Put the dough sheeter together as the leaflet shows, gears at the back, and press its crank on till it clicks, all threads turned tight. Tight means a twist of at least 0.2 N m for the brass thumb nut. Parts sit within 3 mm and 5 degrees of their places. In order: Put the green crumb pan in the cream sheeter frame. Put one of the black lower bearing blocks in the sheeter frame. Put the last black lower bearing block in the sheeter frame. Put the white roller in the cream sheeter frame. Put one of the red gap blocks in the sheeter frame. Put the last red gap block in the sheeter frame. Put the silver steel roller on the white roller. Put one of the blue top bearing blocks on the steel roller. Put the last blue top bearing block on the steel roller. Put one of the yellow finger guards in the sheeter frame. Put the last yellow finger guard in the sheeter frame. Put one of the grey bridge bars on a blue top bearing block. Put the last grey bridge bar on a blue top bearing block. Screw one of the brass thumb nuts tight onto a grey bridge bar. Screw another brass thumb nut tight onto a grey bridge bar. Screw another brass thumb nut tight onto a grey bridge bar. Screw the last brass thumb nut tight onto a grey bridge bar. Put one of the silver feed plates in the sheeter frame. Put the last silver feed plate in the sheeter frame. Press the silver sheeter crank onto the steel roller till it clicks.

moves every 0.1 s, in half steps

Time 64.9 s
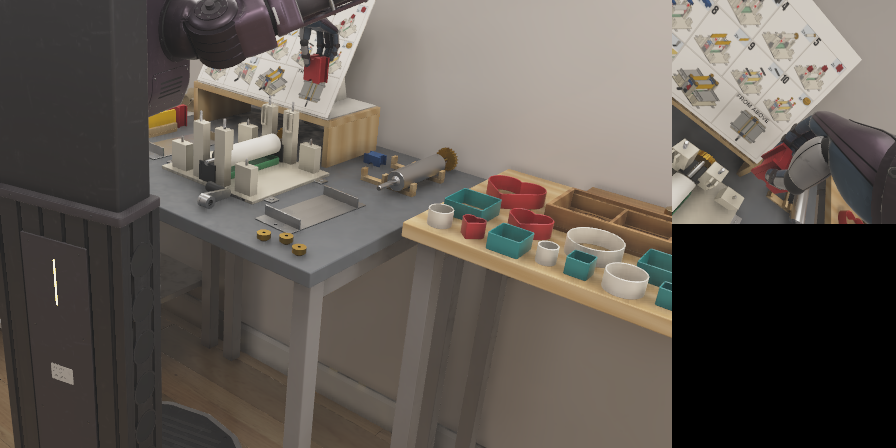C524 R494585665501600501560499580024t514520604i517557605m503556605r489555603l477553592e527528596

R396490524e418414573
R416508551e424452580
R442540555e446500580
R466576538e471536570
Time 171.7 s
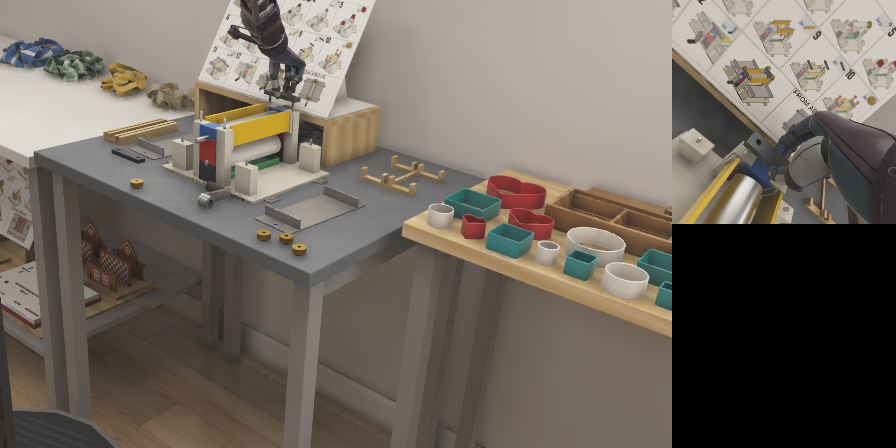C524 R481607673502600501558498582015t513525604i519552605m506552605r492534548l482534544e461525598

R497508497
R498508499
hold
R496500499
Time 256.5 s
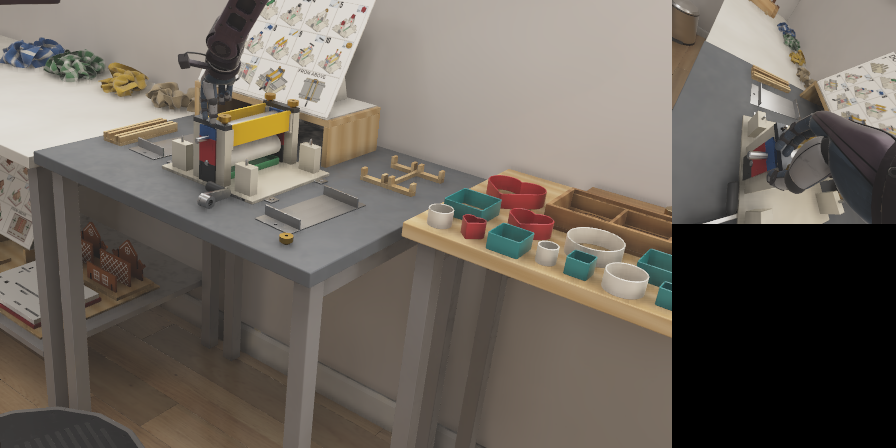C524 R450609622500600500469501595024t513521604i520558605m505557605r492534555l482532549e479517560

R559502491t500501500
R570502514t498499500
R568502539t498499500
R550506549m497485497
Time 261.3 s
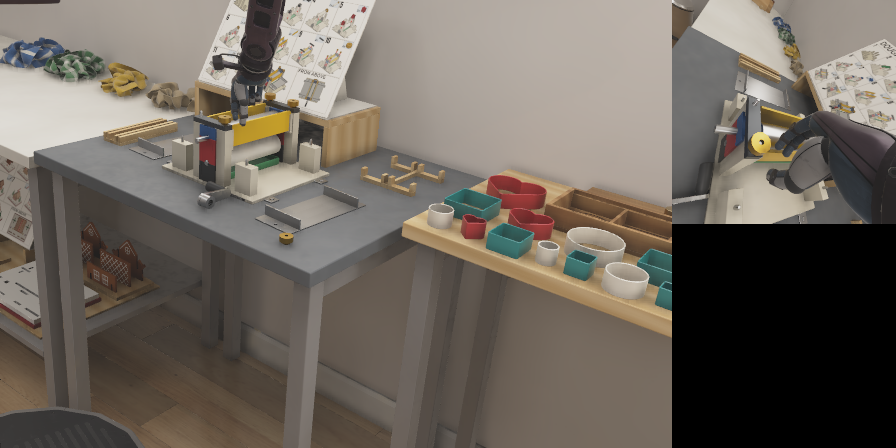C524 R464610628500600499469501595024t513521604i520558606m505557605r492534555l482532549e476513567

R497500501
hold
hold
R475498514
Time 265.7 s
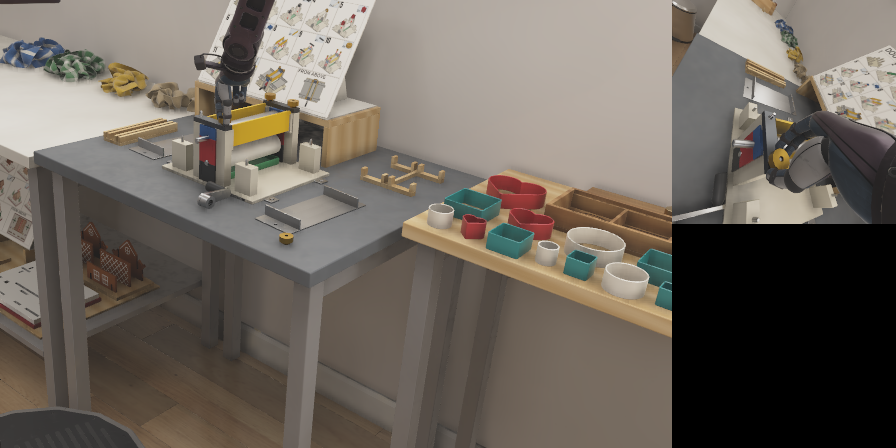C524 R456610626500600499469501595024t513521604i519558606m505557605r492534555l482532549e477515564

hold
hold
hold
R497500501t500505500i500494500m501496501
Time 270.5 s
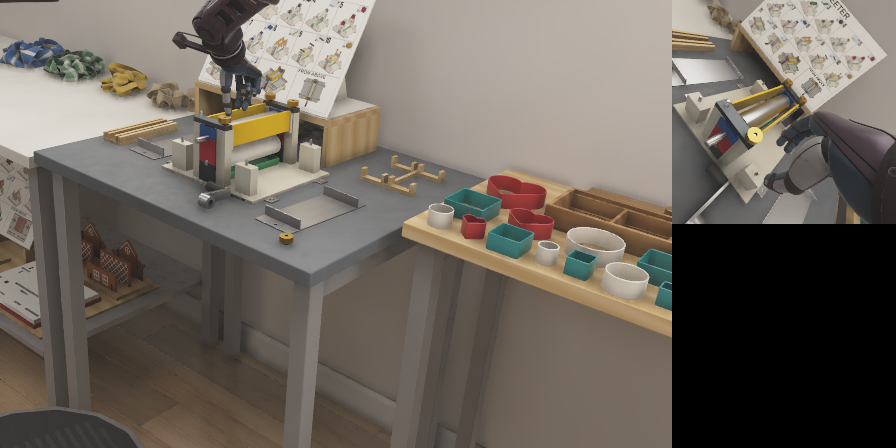C524 R464602613500600500536500593036t513515605i520564605m506563605r492534556l482533550e482523540

R553544411499478502500e498504405
R551542412499478502500e493506414
R551542412498478499500e491498428
R551542412498478499500e491496445
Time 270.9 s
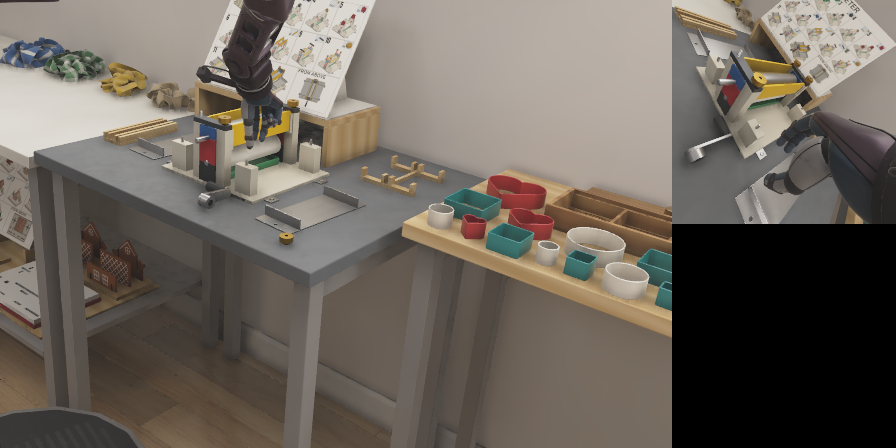C524 R475611594500600500520500598036t513515605i520564605m506563605r492534556l482533550e481523522

R551542412500476500500e492492458
R552542411500476500500
R550544414500478500500
R547554422500482500500
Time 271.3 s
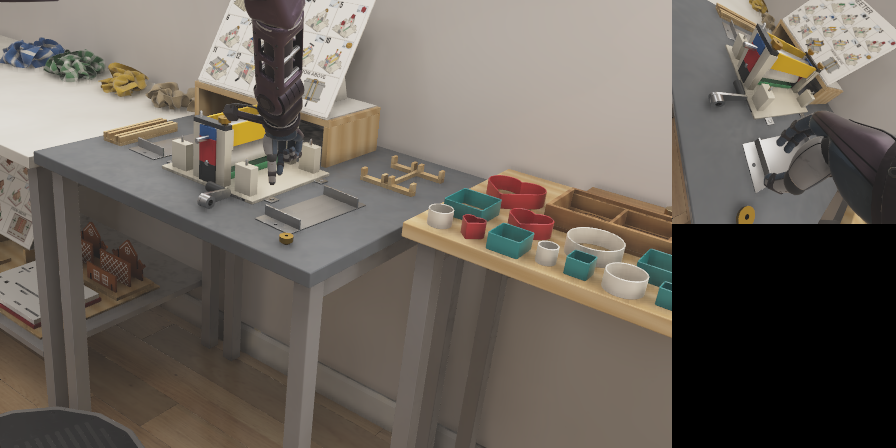C524 R487621576500600500503500600036t513515605i520564605m506563605r492534556l482533550e479523515

R539562433498484499500
R522558459498490499500
R508546486500496500500
R500528496
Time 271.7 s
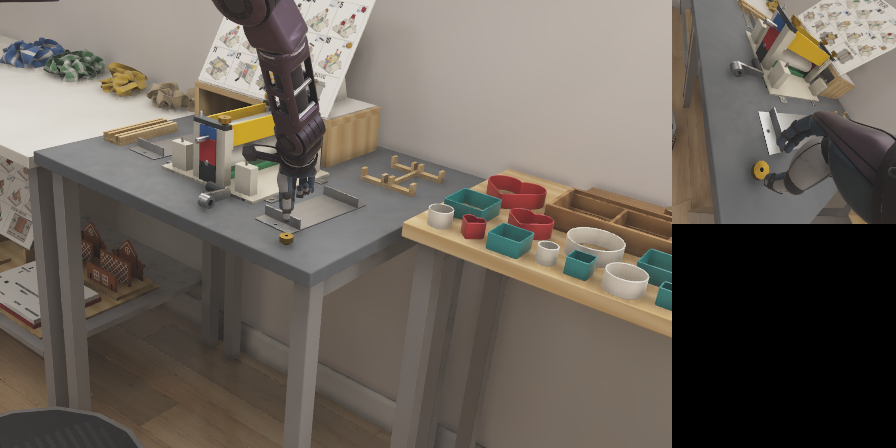C524 R492633566500600500495500600036t513515605i520564605m506563605r492534556l482533550e478532515

hold
hold
hold
R499520502
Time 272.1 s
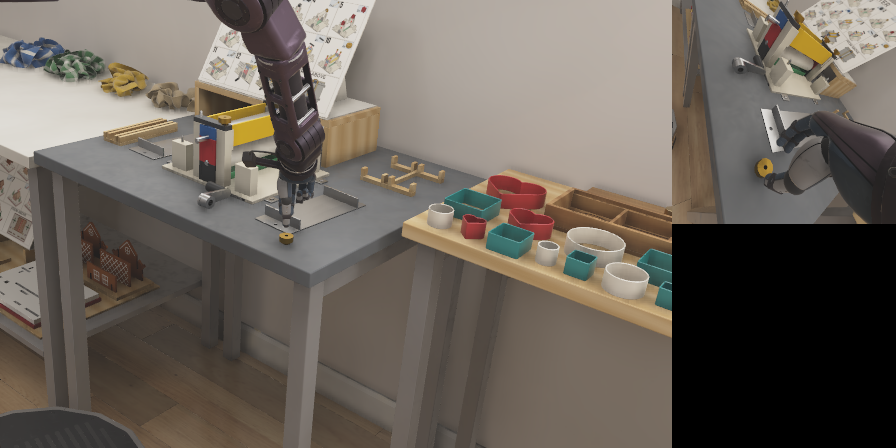C524 R492634566500600500496500600036t513515605i520564605m506563605r492534556l482533550e477533515

R499540502498498499500
R497548503
R497542501
R497524501
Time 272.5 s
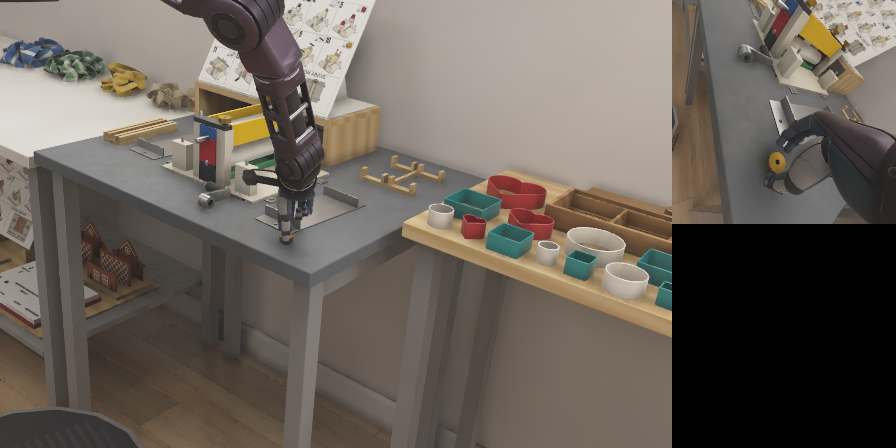C524 R492643566500600499495501600036t513515605i520564605m506563605r492534556l482533550e475541519

R497508501501500498500
hold
hold
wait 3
R500498500
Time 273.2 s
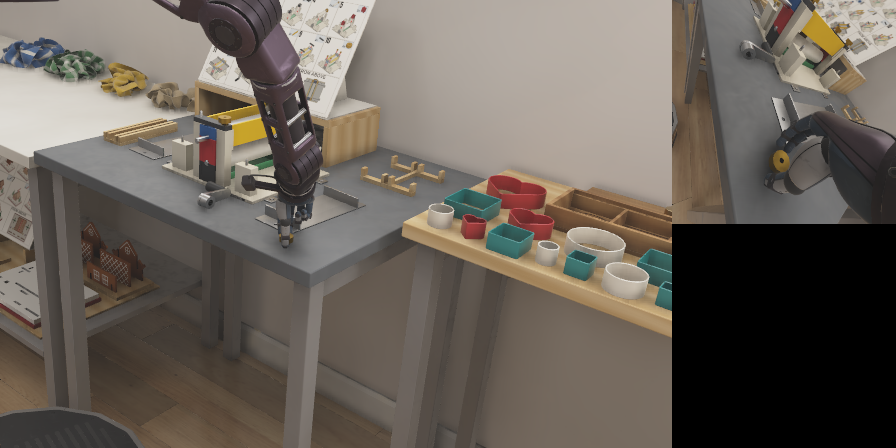C524 R492644566500600499495501600036t513515605i520564605m506563605r492534556l482533550e475542519

hold
hold
hold
Rt500506500i499494500m500496501
hold
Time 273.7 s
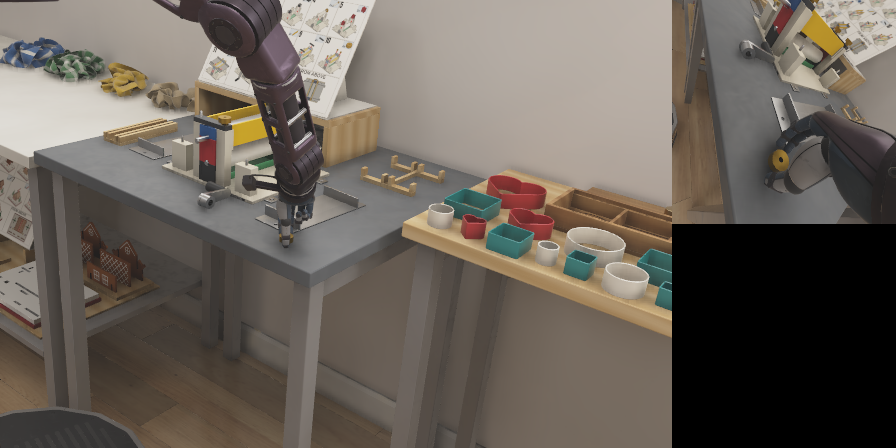C524 R493644566500600499495501600031t513518605i520561606m506562605r492534556l482533550e475542519

Rt500506499i500494500m500495500
Rt500506500i500494500m500494500
Rt500505500i500494500m500494500
Rt500504500i500494500m500495500
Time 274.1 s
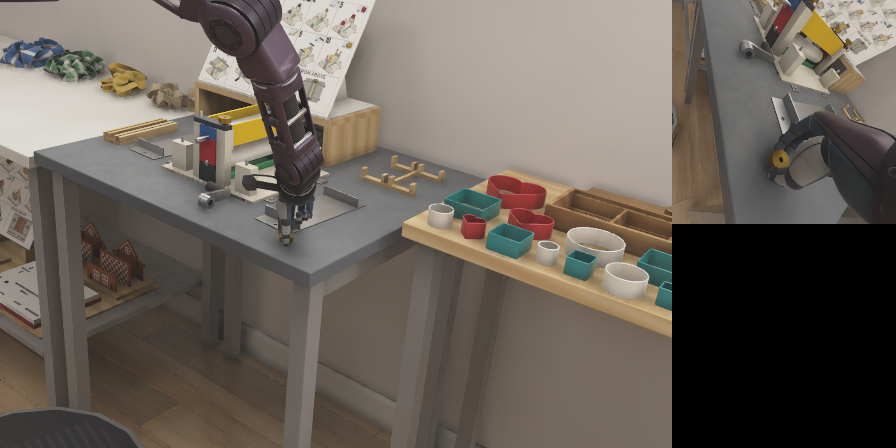C524 R492644566500600499495501600020t513523605i520555606m506556606r492534556l482533550e475542519

Rt500502499i500498499m500498499
R498500499t500507498i500497499m499497498r500500499l500500499
Rt501512496i499496498m499495497r500500497l500500498
Rt501514496i499494499m499494498
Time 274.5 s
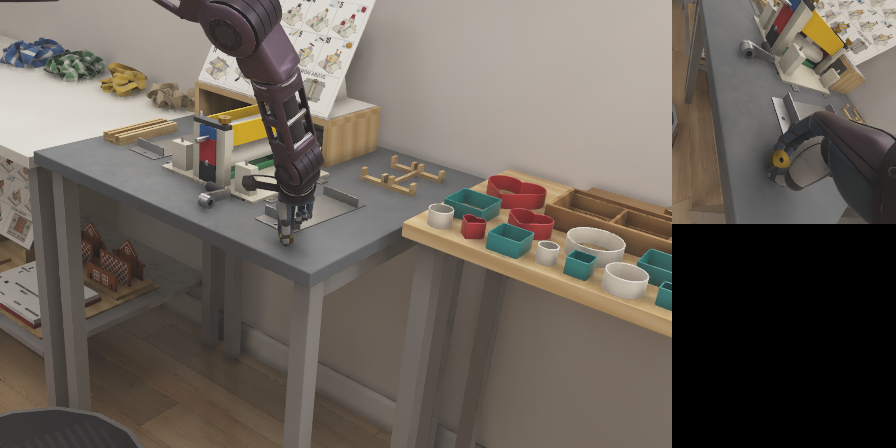C524 R492644566500600499495501600018t513524604i520554605m505556605r492534554l482533549e475542519

R497488501i499494498m500494498l501500498
R497470503t501512497r500500498l501500498
R486448509m500493498r500500498
R466430521500496500500r500500498l500500498
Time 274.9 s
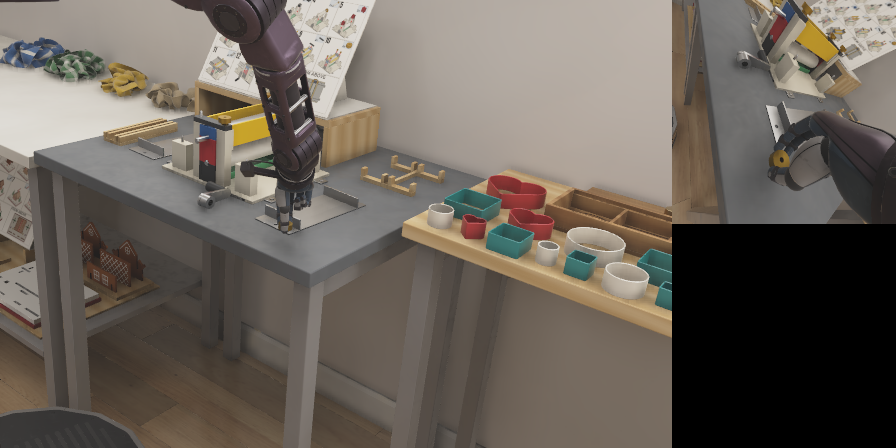C524 R491636567501600499494501600018t513524604i520554605m505555605r492533552l483533547e476537517

R445430532500494500500r500500498l500500498
R427442545500492500500
R420452553499492502500r500500498l500500498
R419454559499490502500
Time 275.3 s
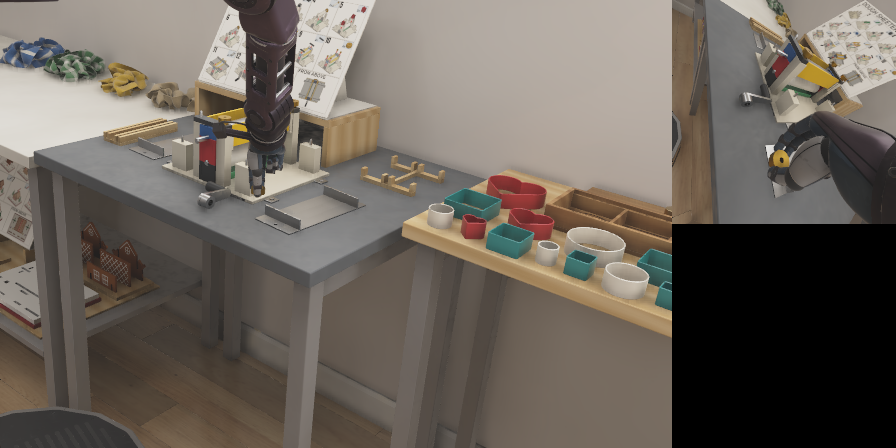C524 R476624576501600499489501599018t513524604i520553605m505555605r492533549l482533545e479527516

R421456562499490502500
R425456567500490500500r499501499l500501499
R430458570500492500500
R434456576502492501500
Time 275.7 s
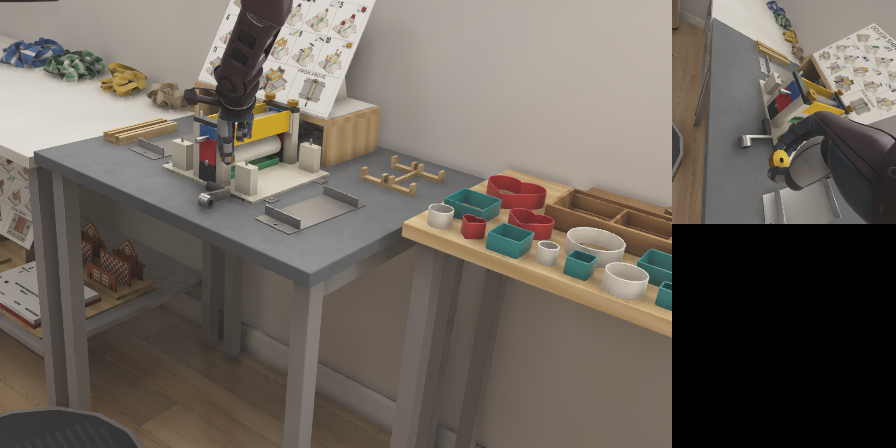C524 R461615590501600499483501598018t513524604i520553605m505555605r492534548l482534544e481523524

R441458580502490501500
R445458586499490502500r500501499l500501499e505476592
R452460591499492502500e500470601
R460462594500492500500e492464604
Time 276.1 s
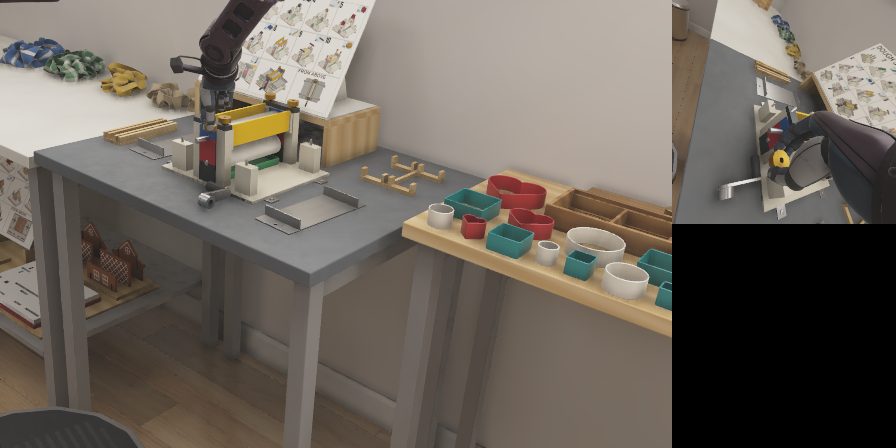C524 R450607609500600499476501597018t513524604i520553605m505555605r492535547l482535543e482518542

R465462596500492500500e485462599
R467462597500492500500e478464596
R470472595502494501500e470470595
R472488590503494499500e463480591
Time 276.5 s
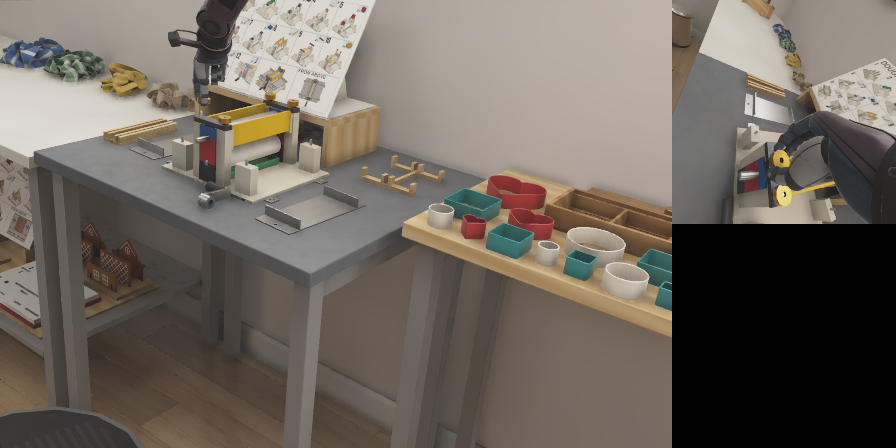C524 R444601629500600499471501596018t513524604i520553605m505555605r492535547l482535543e477511564

R477510570501494498500e472508568
R486528537
R494526510
R498514499
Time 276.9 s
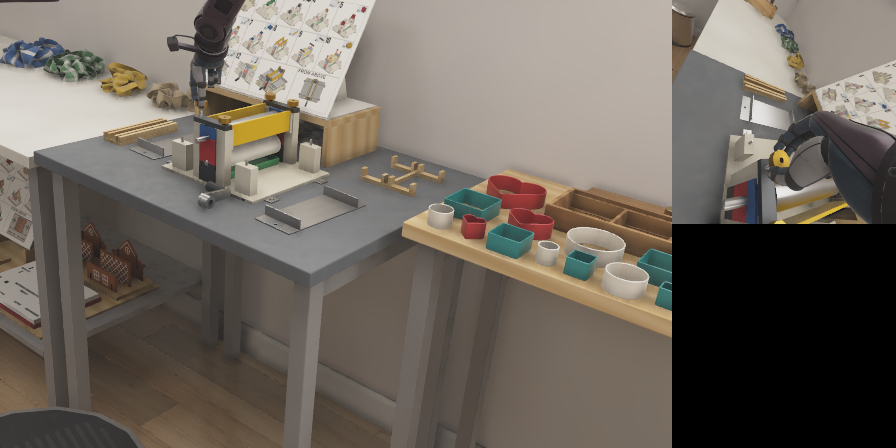C524 R442605636501600499469501595018t513524604i520553605m505555605r492535547l482535543e473514573

hold
hold
hold
hold
hold
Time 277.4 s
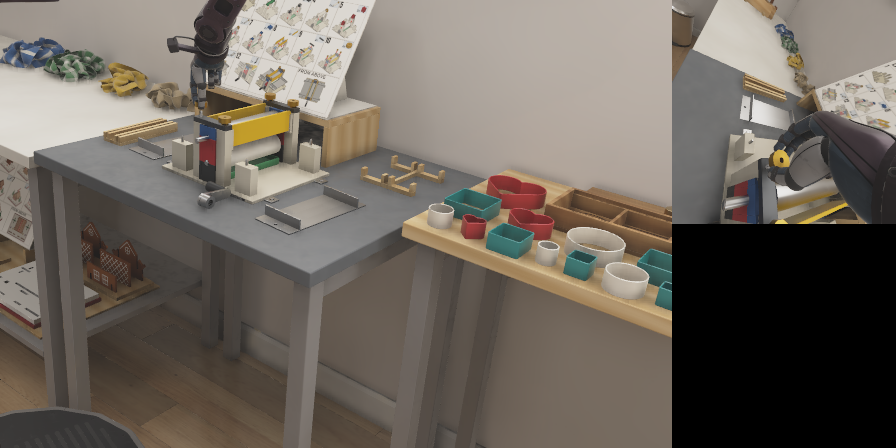C524 R442605636501600499469501595018t513524604i520553605m505555605r492535547l482535543e473515573

R496500499
hold
hold
hold
R497502501501500498500
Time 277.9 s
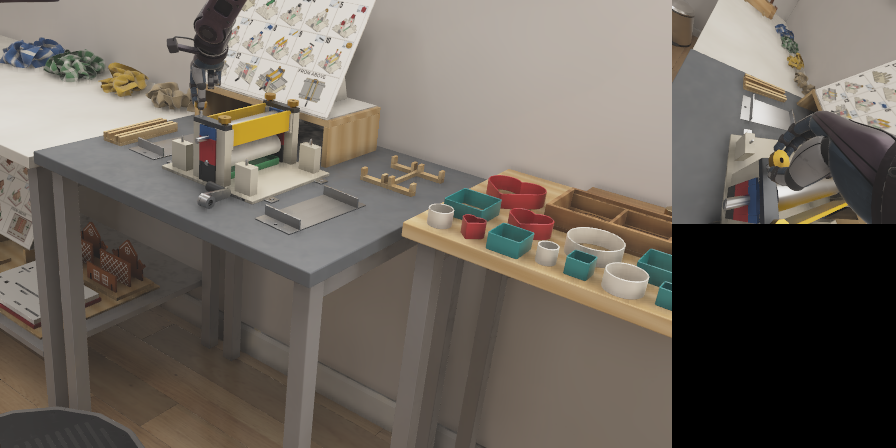C524 R442606636501600499469501595018t513524604i520553605m505555605r492535547l482535543e473515573

R498506499501500496500e504522491
R498508499501500496500e504526489
R498510499e504516491
R498510499503500499500e501510496
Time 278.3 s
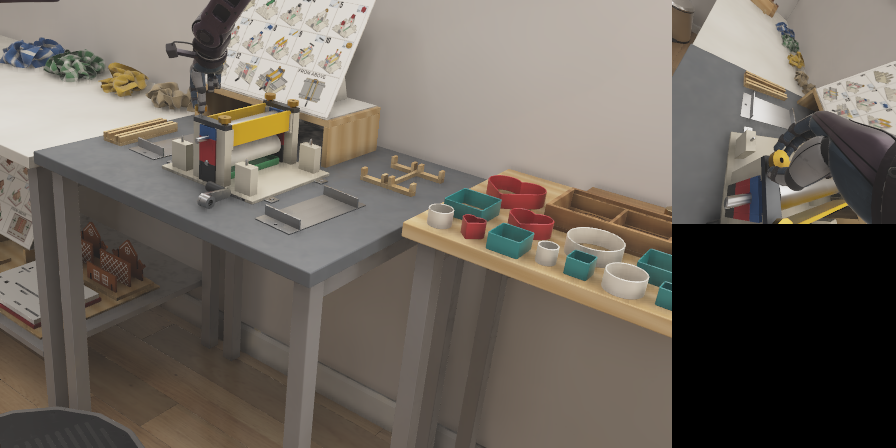C524 R442608636503600500469501595018t513524604i520553605m505555605r492535547l482535543e474519571

R497508501e501506498
R497506501e501504498
Re501502498
hold
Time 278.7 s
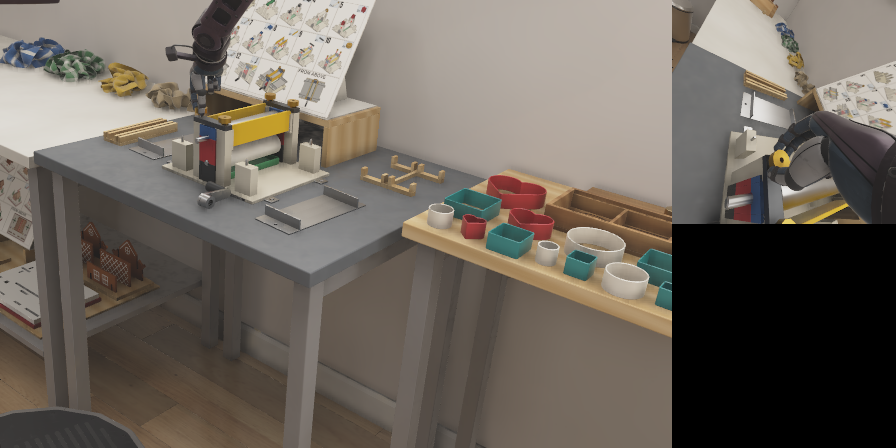C524 R442609636503600501469500595018t513524604i520553605m505555605r492535547l482535543e474520571

hold
R494502515497500501500t500509497i499496499m500495498r500501500
R490502526497500503500t500503499i500499499m500498499e488502521
R477502526499500504500t500501500i500502501m500503501r500499500e491514512
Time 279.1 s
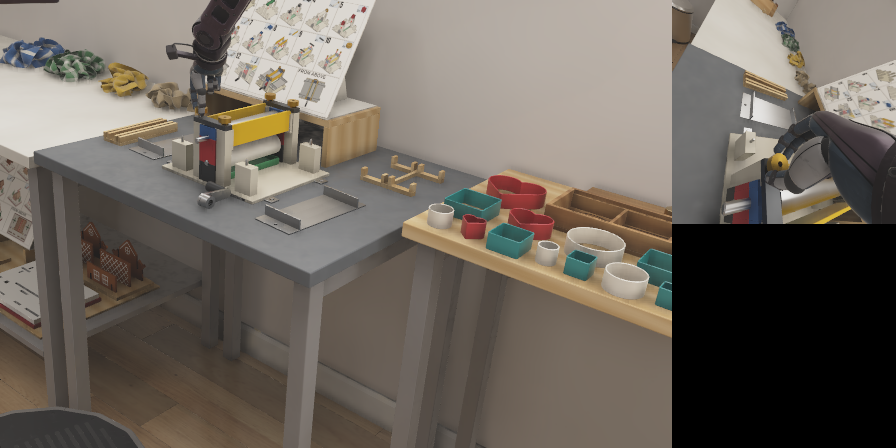C524 R441609638501600499469501595023t512516605i520551604m505552604r492536547l482535543e473520573

R465502514t500502500i501506501m500506502r500499500e496528500
R461502489t501506499m500505501e506532479
R473500464e519524456
R505500455i500501500r500500502l500499501e522508453
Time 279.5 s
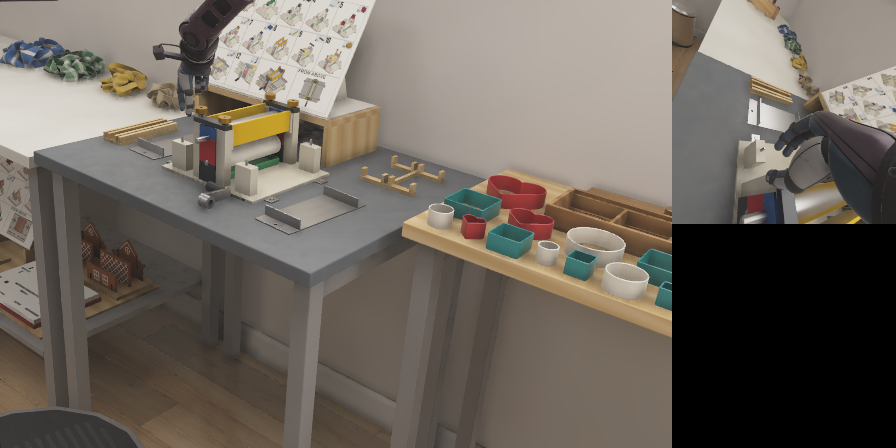C524 R436609634501600499469501595025t513520604i521557605m505558606r492535547l482535543e474525570

R534498462r500500503l501497502e518492464
R554498487r500499503l500498504e509474488
R565500514m500497499r500499505
R565502538i500501500m498490497l500500503
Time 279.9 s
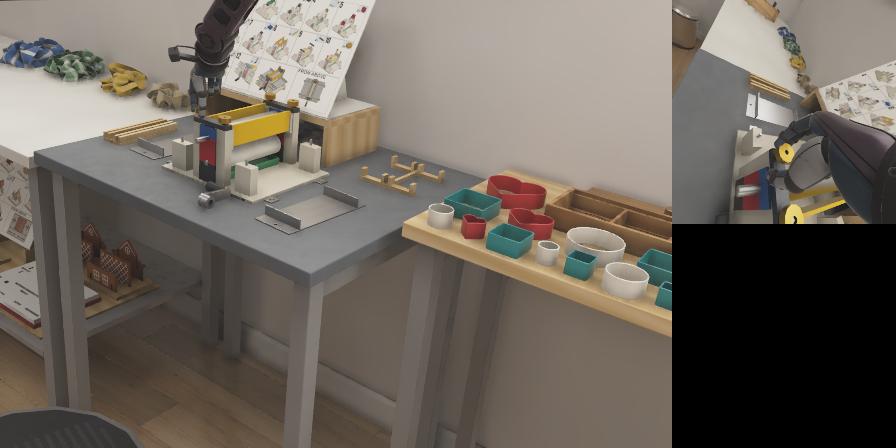C524 R443608632499600500467500595032t513521604i522559606m508571608r492534551l482533546e476521567

R550504549m497484496r500500503
R510504547i496491499m499492498
R467500536m499499500r500500501l500500501e483516528
R436498512i499499500m500502501r500500501l500500501e502544488
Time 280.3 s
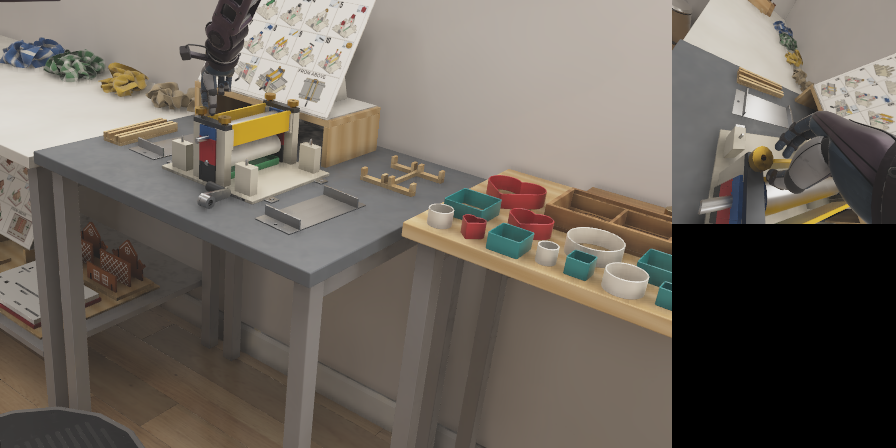C524 R445609641500600499469501595023t511520604i520557605m505556604r492534554l482533548e471518576

R428498487r500500501l500500501e510560468
R439498464l501500501e515550454
R454496452t514508501l501500501e517534451
R493496457t513512500e518514453
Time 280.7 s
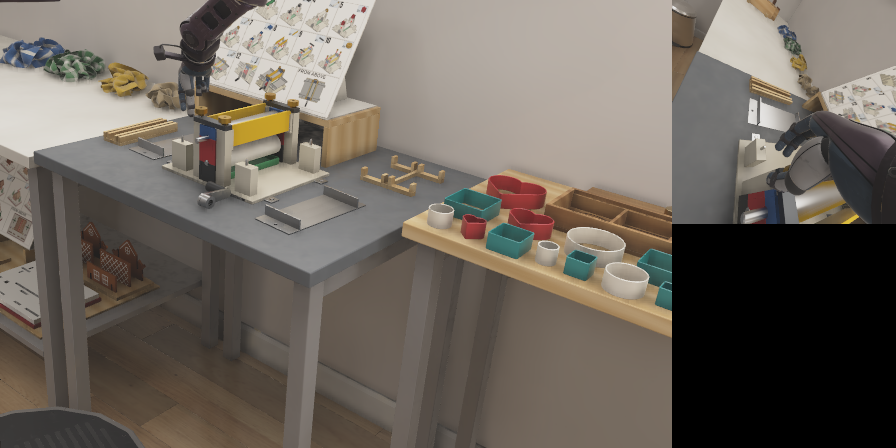C524 R436609634501600500469500595025t512520604i519557605m505557605r492534555l482533549e474527568

R532500467t503504500l500500501e518488464
R560502489t500501500e511468489
R568502513t498499500
R565502536t498499500m498491498
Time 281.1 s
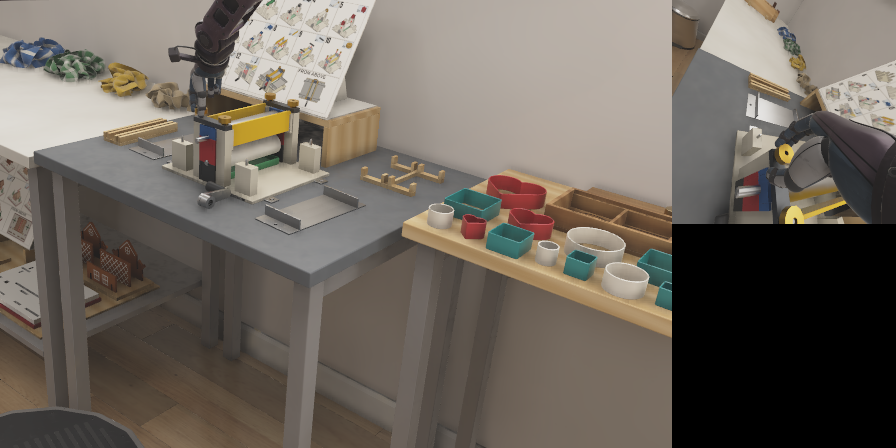C524 R444609634500600500468500595031t513522604i523565606m506566607r492534555l482533550e476523565

R550504547m498485497
R508502546i497490498m499493498e479496543
R465498536i500497499m500499500e488530515
R436498510m500502501e499554487
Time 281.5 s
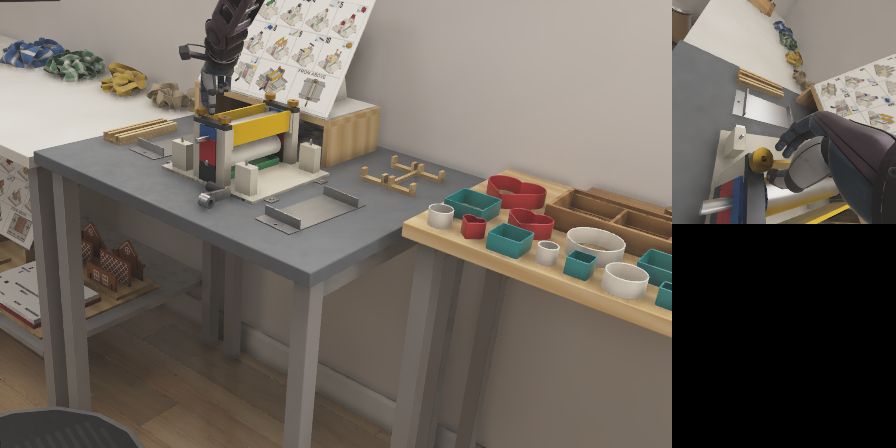C524 R445609641500600499469501595023t511521604i520556605m505556605r492534555l482533550e472521573

R430498486i501501501
R441500464t507501500
R454496452t514506501
R491496456t514511500
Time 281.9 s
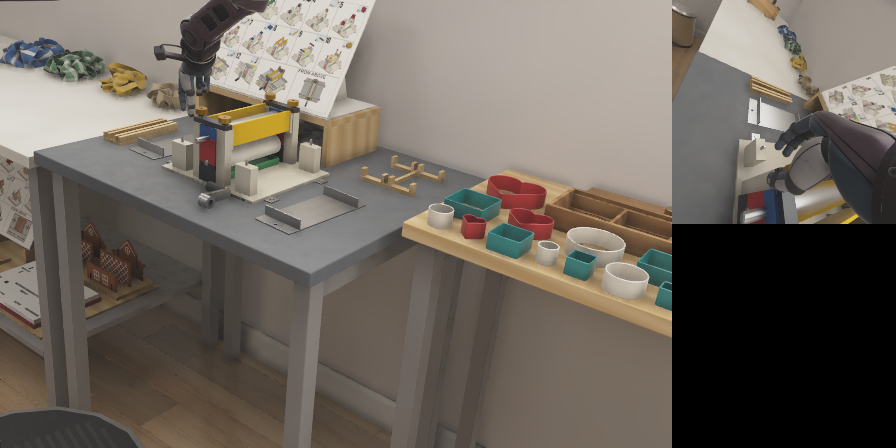C524 R436609634501600500469500595025t512520604i520557606m505557605r492534555l482533550e474530566

R530500467t503503500r500500501
R559502491t500501500
R568502513t498499500
R567504537m498492498
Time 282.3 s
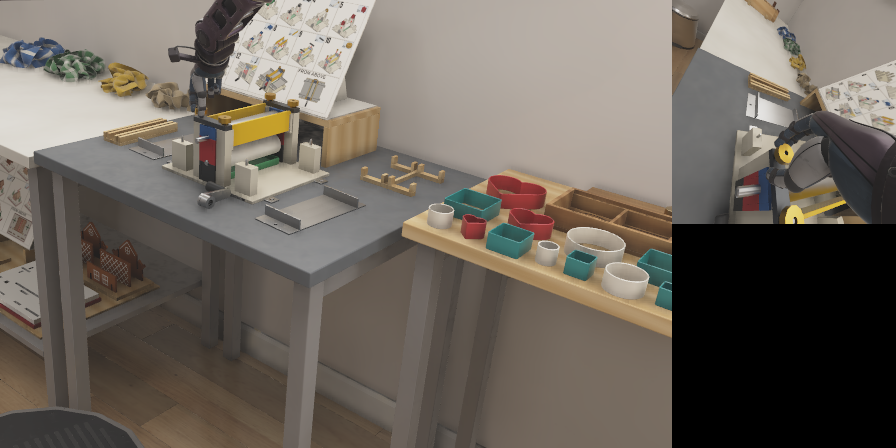C524 R442609632499600500467500595031t513522604i522561606m508570608r492534556l482533550e476525563

R550504547m497485496
R508502546i496490498m499493498e480492546
R465498536i499497499m499499500e484522524
R436498510498500499500m500502501
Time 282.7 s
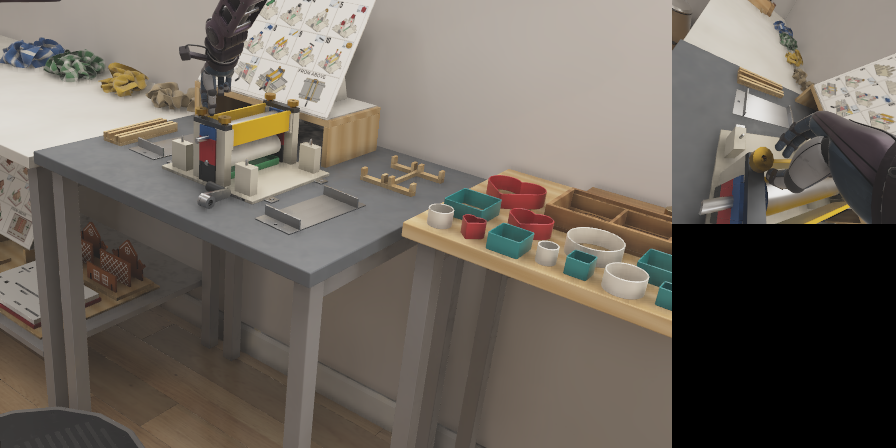C524 R445609641500600499469501595023t511520604i520557605m505556605r492534556l482533550e473523572

R430498488i500501500
R440500466
R454496452t514508501
R494496455t513512500
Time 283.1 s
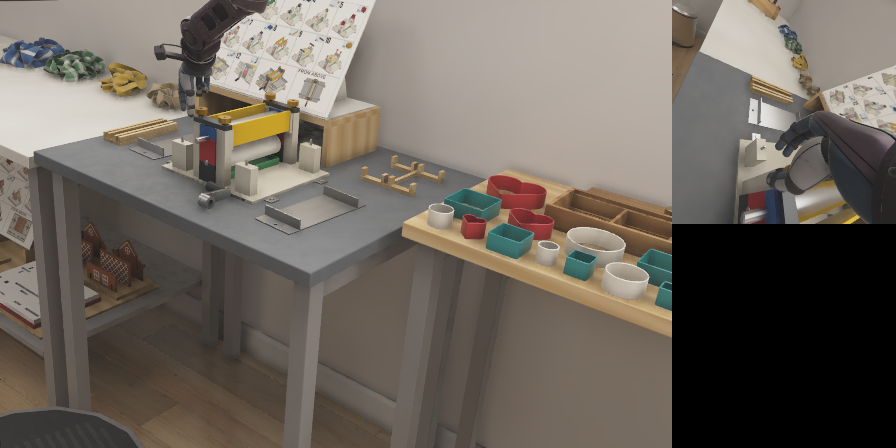C524 R436609634500600499469501595025t512520604i520557605m505557605r492534556l482533550e474530566

R533500465t503504500
R557504490t499500500
R568502513
R567502537m497492498
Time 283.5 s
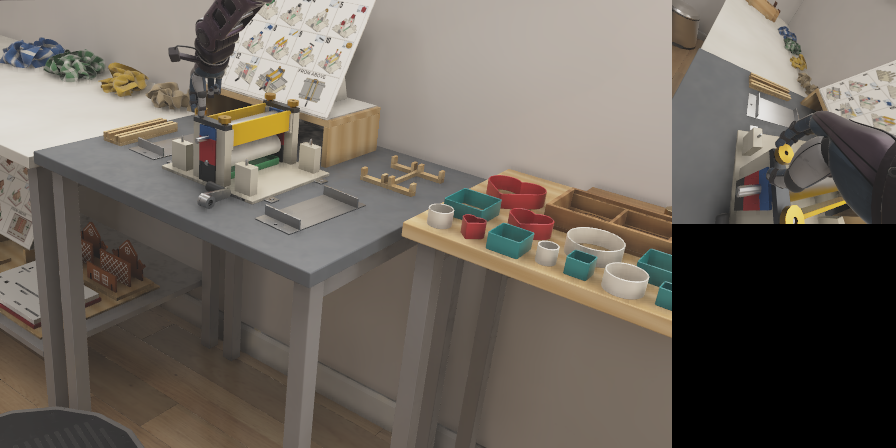C524 R444609633500600499467500594032t513521604i522565606m507567607r492534556l482533550e476526563

R552504548499504497500m497485497
R508502546i498490499
R465500536i500497500m500499500
R436498512m500502500
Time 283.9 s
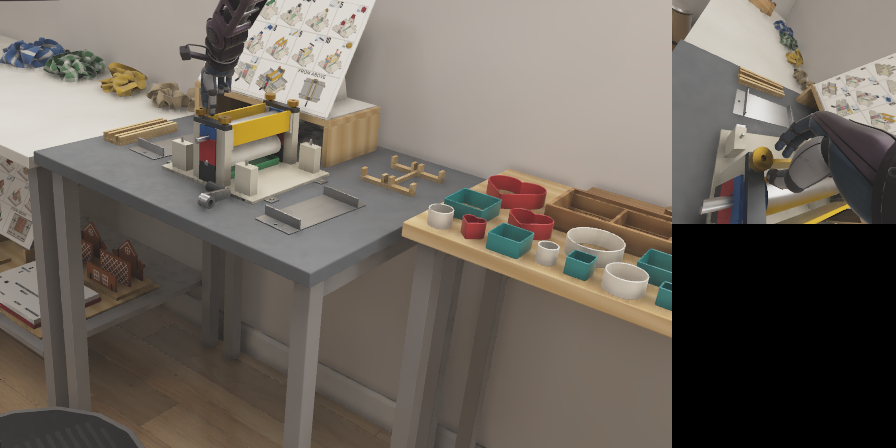C524 R445610641500600499469501595023t511521604i520557605m505556605r492534556l482533550e473523572

R430498488i500501500m500502501
R441498464t507502500
R454496452t514507501
R491498456t514512500
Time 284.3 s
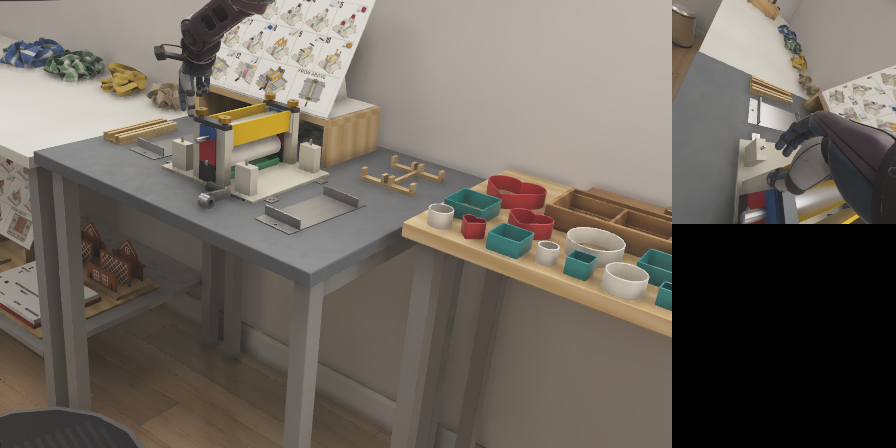C524 R436609634500600499469501595025t512520604i520558605m505558606r492534556l482533550e474531565

R530500467t503504500
R558502488t500501500
R568502511t498499500
R565504536
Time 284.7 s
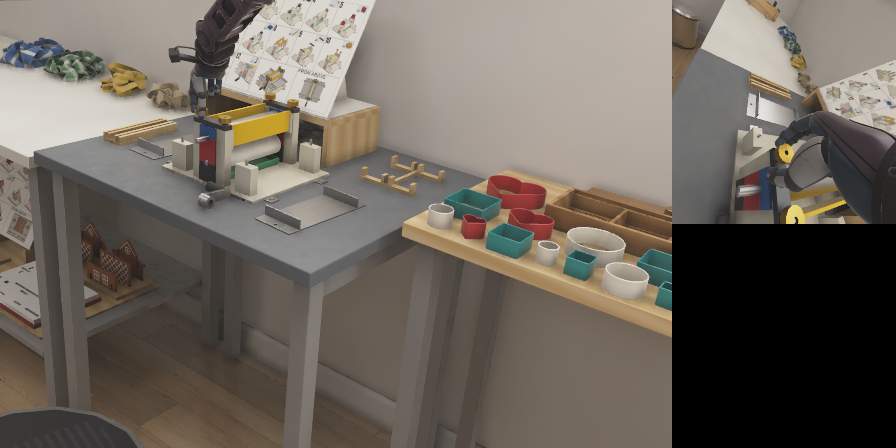C524 R444609633500600499468500595032t513522604i523566606m507566607r492534556l482533550e476526563

R550504547t499499500m497485496
R508502546i497490499m499493498e482498540
R465498536m500499500
R436498512i500499500m500502501
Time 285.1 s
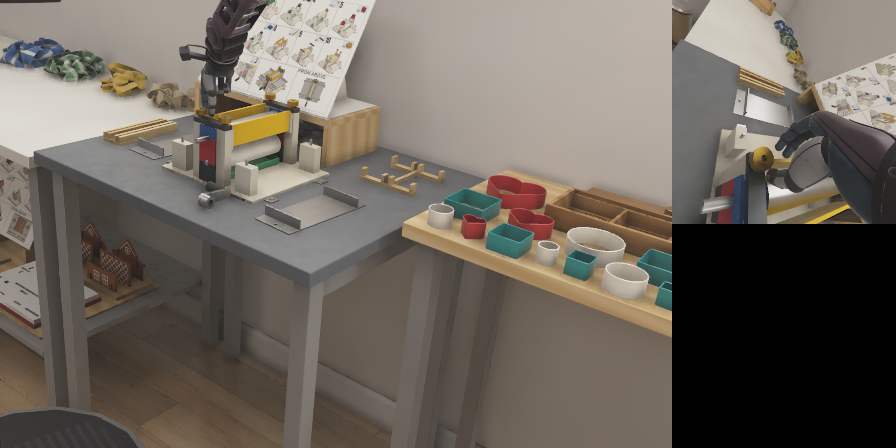C524 R445610641500600499469501595023t511521604i519557605m505556605r492534556l482533550e473525571

R430496488
R440498466
R454496452t514507501
R492498454t514512500
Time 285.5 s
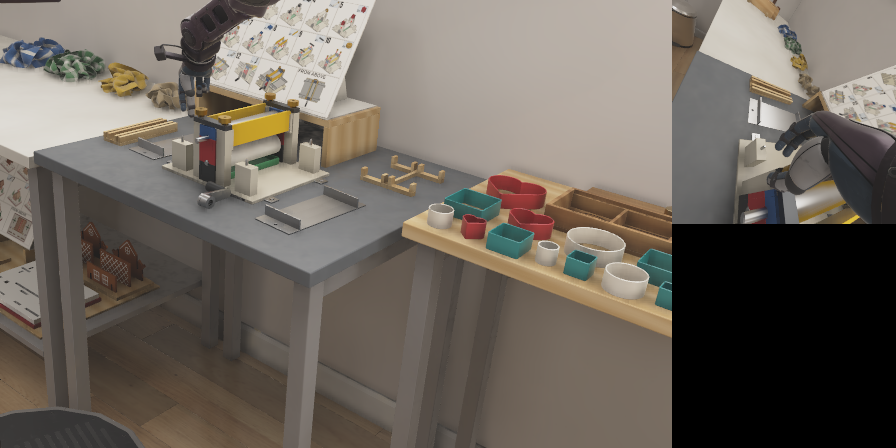C524 R435609634500600499469501595025t512520604i520557605m505558605r492534556l482533550e474532564

R531500465t504504500
R560502489t500501500
R568502513t498499500
R568502539t498499500m498493498e493450547
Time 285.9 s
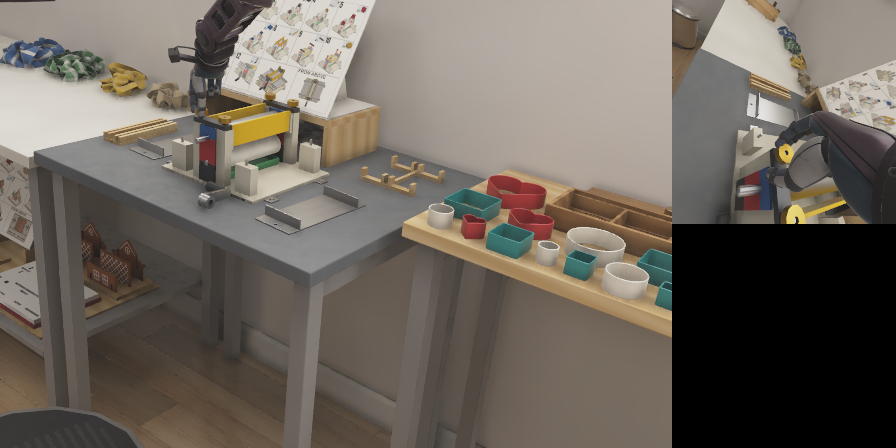C524 R444609633499600500467500595032t513522604i523565606m507567607r492534556l482533550e477528562

R555504547t499499500m497485497e484464552
R530502533i497490499m499493498e486482535
Ri499497500m499499500e494494515
hold
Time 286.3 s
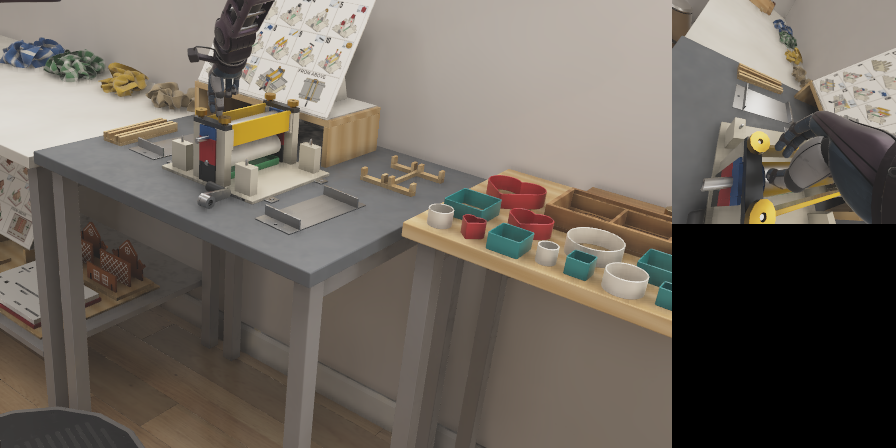C524 R450610638500600499469501595023t513521604i520557605m505556605r492534556l482533550e474522569

Ri500501500
hold
hold
hold
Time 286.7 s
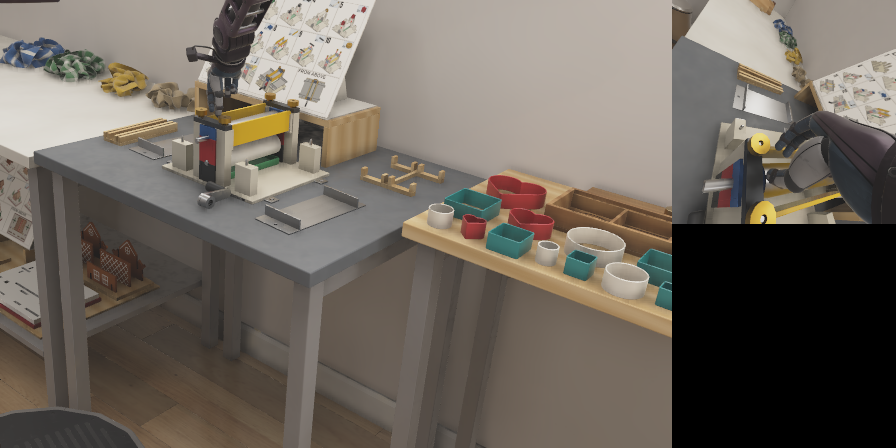C524 R450610639500600499469501595024t513521604i520557605m505557605r492534556l482533550e474522569

R499500502
hold
hold
hold
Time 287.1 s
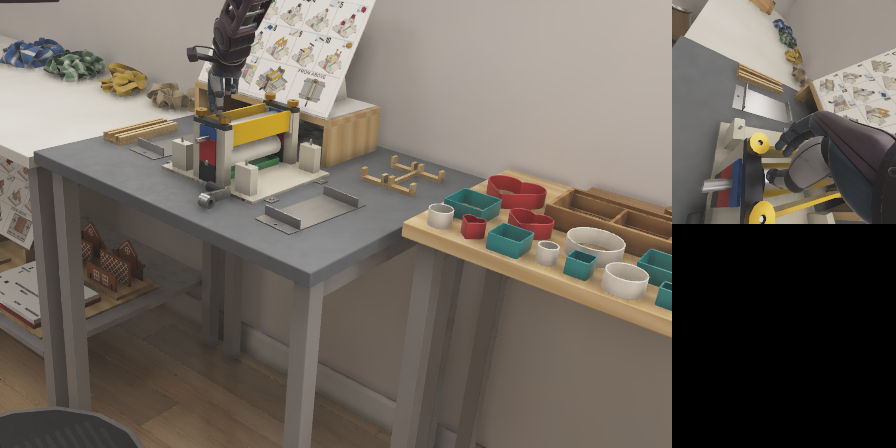C524 R450610639500600499469501595024t513521604i520558605m505557605r492534556l482533550e474522570

R475500514
R453500523
R436500512
R432498489
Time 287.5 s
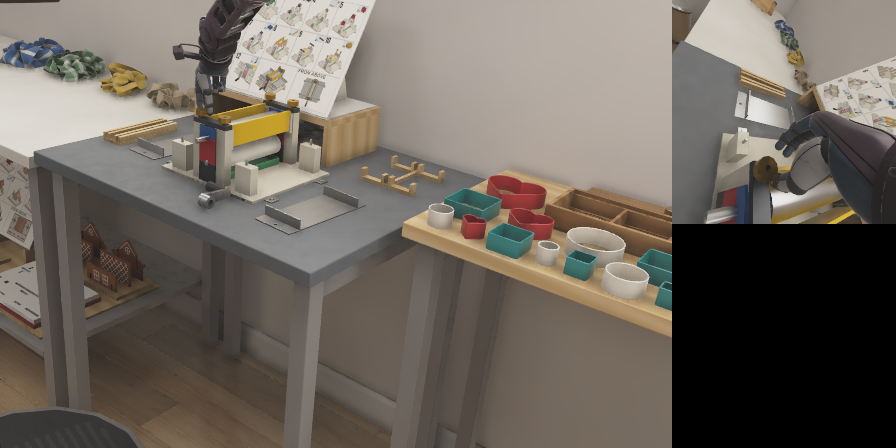C524 R442610641501600499469502595027t502518604i520558605m505557605r492534556l482533550e473527570

R439498464502500501500t507502500
R453498450t514506501
R489496455t516512500
R530500467t504504500
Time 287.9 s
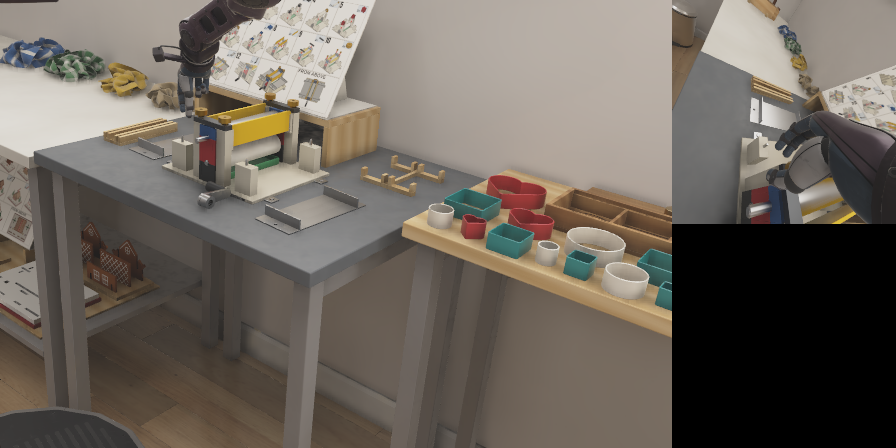C524 R437609632501600500469500595023t514522604i520558605m505557605r492534556l482533550e475533562

R560502489t500501500
R570502512t498499500m500499500e504454517
R567504537e492448548
R549504547m498486497e484466554
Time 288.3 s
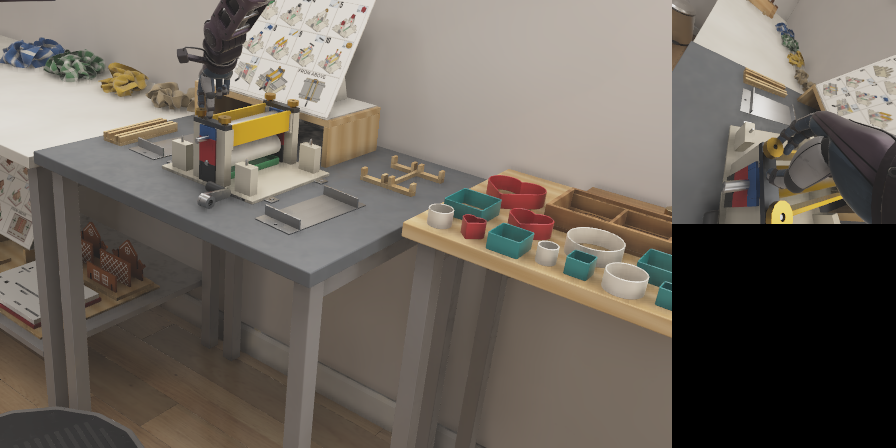C524 R448610636500600500469501595027t513521604i521562606m505559606r492534556l482533550e476525565

R504500545i498490498m500495498e482500540
R464498533i500497499m500499499e485524522
R437500512m500501500e492542499
R430498488i500501501m500502501
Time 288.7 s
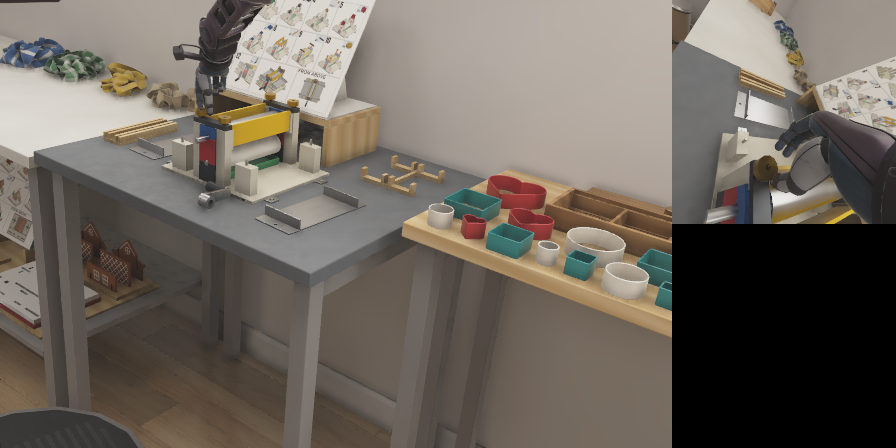C524 R442610641501600499469501595026t502518603i520557605m505557605r492534556l482533550e473528570

R438498466
R454498452t514507501
R491498456t514512500
R531500465t504504500
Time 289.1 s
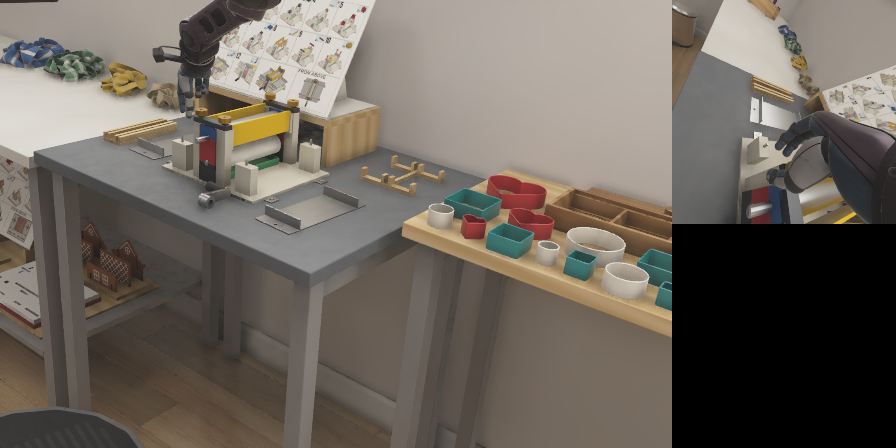C524 R437609632501600500469500595023t514522604i520558606m505558605r492534556l482533550e475534562

R558502488t500500501
R568502513
R565502536t498499500m498491498
R552502550m497485497
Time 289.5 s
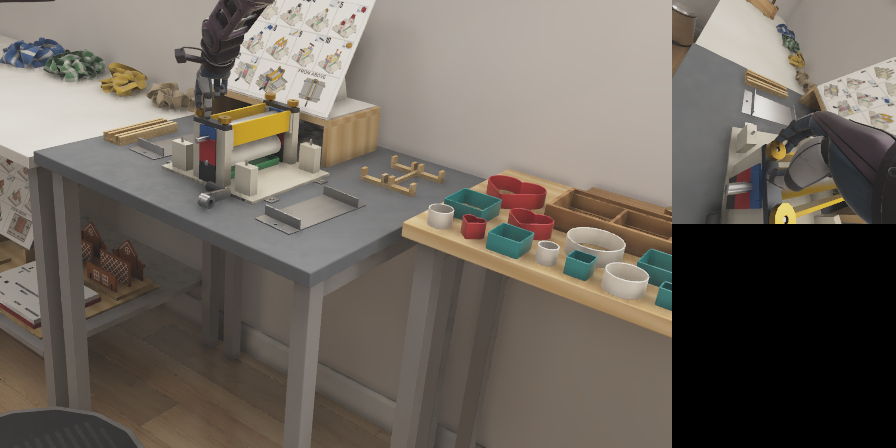C524 R447609636500600500468500595028t513521605i522563606m506560606r492534556l482533550e476527564

R514502548i497491499m499492498
R469500537i499497499m499499500
R437498512
R428498487
